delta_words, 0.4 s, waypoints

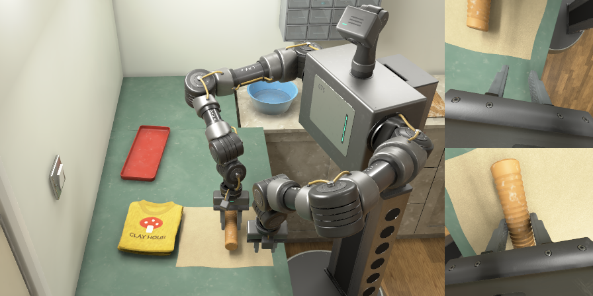R 24 1191 1084, 0 98 -20, -100 0 0, 39. L 120 1126 937, 0 98 21, 100 0 -1, 37. Base. Camera 1233, 0 63 78, 100 0 0

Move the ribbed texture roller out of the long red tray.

R left 1 down 19 away 1 tipaway 0 open 17 L right 0 B500500500
